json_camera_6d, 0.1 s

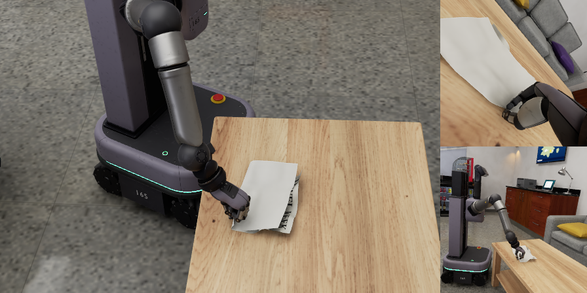R 35 163 1699, -2 73 69, 93 26 -25, 0, tips 13 30 103, 14 45 104, 5 37 56, -8 35 50. Camera 1699, -5 -74 -67
{"arm": {"position": [0.035, 0.163, 1.699], "rotation": [0.357, -0.638, 0.682, 0.934, 0.257, -0.249], "gripper": 0.000, "thumb": [0.013, 0.030, 0.103], "index": [0.014, 0.045, 0.104], "middle": [0.005, 0.037, 0.056], "ring": [-0.008, 0.035, 0.050]}}

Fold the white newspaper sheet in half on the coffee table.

{"arm": {"position": [0.036, 0.164, 1.699], "rotation": [0.358, -0.638, 0.682, 0.934, 0.256, -0.250], "gripper": 0.000, "thumb": [0.012, 0.029, 0.104], "index": [0.013, 0.047, 0.105], "middle": [0.005, 0.036, 0.061], "ring": [-0.008, 0.034, 0.053]}}
